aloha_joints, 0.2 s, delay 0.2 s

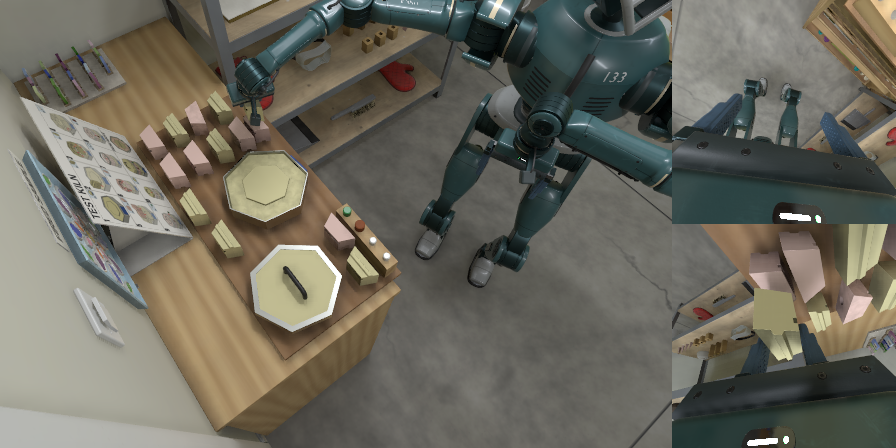R joints 100 74 -114 57 -108 90 111, 368 -715 951, -30 -40 -87, 81 -59 0, 40. L joints 107 12 -87 103 -73 92 -88, 351 -28 1073, 0 0 -100, 0 -100 0, 110. Torso joints 399. Base. Camera 993 -95 1872, -40 -22 -89, -50 86 2
[1.859, 0.203, -1.518, 1.802, -1.270, 1.613, -1.529, 1.00, 1.745, 1.284, -1.995, 0.998, -1.882, 1.565, 1.940, 0.36, 0.399, 0.000, 0.000, 0.000]

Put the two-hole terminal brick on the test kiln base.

[1.860, 0.205, -1.517, 1.802, -1.269, 1.613, -1.530, 1.00, 1.692, 1.040, -1.965, 0.940, -1.722, 1.745, 2.332, 0.27, 0.398, 0.000, 0.000, 0.000]
